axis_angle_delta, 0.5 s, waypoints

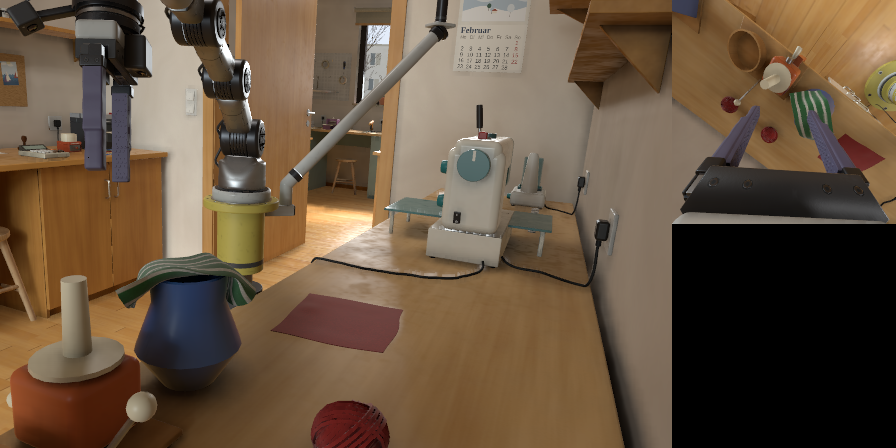R 606 -269 268, 29 -2 -96, -92 27 -29, 70. Camera 1186 -254 341, -90 38 -22, 38 92 6

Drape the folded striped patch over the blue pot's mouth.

position: -0.3 -0.4 1.5; rotation: -0.60 -0.80 0.07 1.0
